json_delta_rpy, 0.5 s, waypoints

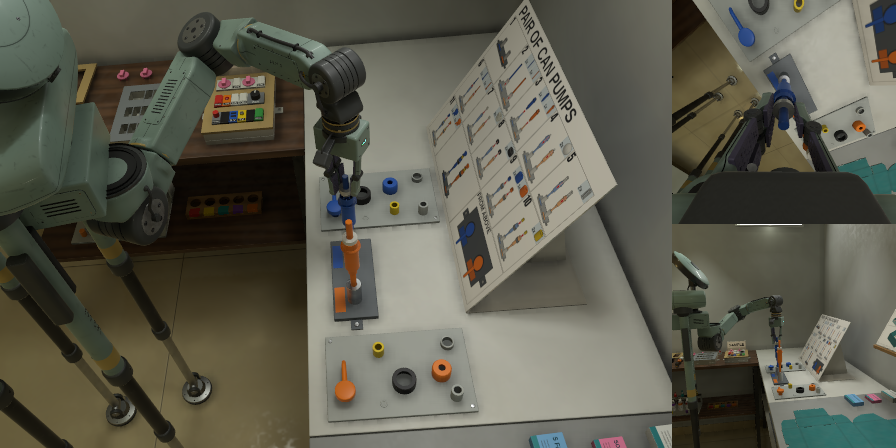R 629 -20 237, 0 0 -100, 77 -64 0, 25. Base. Camera 505 -793 1053, 8 64 -77, 98 -20 -7

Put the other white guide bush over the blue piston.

{"arm": {"position": {"x": -0.1, "y": -0.3, "z": -5.0}, "rotation": {"roll": -0.4, "pitch": 0.1, "yaw": 0.0}, "grip": 0.16}, "base": {"forward": -0.3, "left": 0.3, "turn_left": 0.0}}
